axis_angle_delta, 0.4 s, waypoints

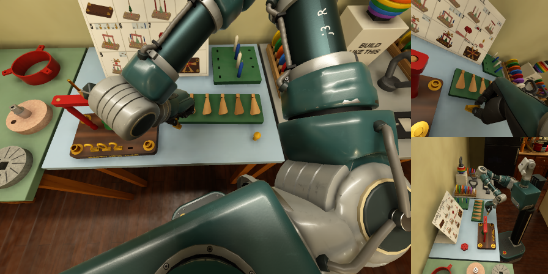R 359 -45 934, -2 -3 -100, 69 -72 1, 0, tips 15 35 125, 17 52 126, 6 44 71, -10 41 63, -22 39 57. Base. Camera 108 -26 1326, 38 -17 -91, -40 -92 0

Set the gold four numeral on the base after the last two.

position: 0.5 11.4 -0.6; rotation: 0.01 0.02 1.00 16.4; thumb: 0.0 0.5 0.0; index: 0.0 0.0 -0.1; middle: 0.0 0.0 0.0; ring: 0.0 0.0 0.0; little: 0.0 0.0 0.0
base: 0.0 0.0 0.0
